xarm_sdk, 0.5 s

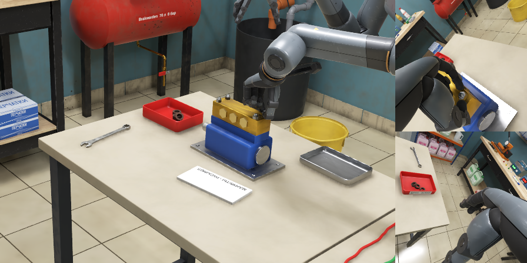R 480 -174 263, 0 0 -100, 100 0 0, 96, tips 17 -13 122, 29 106 123, 6 107 125, -18 107 121. L 481 256 139, -1 1 -100, -40 92 1, 8, tips 17 -29 107, 25 -64 109, 6 -44 74, -13 -40 66. Base. Camera 634 1745 787, 0 -90 -43, -100 -3 5
right.set_servo_cartesian([480.1, -174.3, 262.8, -179.9, 0.0, 90.0])
right.set_gripper_position(850)
right.move_thumb(16.9, -12.7, 121.9)
right.move_index(29.1, 106.0, 123.5)
right.move_middle(5.6, 107.0, 124.6)
right.move_ring(-18.0, 106.8, 121.1)
left.set_servo_cartesian([480.9, 256.5, 139.2, 179.3, -0.6, -156.5])
left.set_gripper_position(73)
left.move_thumb(17.1, -28.9, 107.5)
left.move_index(25.5, -63.7, 109.0)
left.move_middle(5.6, -43.6, 74.1)
left.move_ring(-13.1, -40.1, 65.7)
base.move(0.0, 0.0, 0.0)

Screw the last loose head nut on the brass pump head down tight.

right.set_servo_cartesian([479.9, -174.5, 262.9, -180.0, 0.0, 90.0])
left.set_servo_cartesian([479.5, 257.6, 140.5, 179.6, -0.3, -100.6])
left.set_gripper_position(13)
left.move_thumb(17.1, -33.4, 107.6)
left.move_index(24.5, -58.8, 109.1)
left.move_middle(5.6, -43.6, 74.9)
left.move_ring(-13.2, -40.1, 65.9)
base.move(-0.1, 0.1, 0.0)
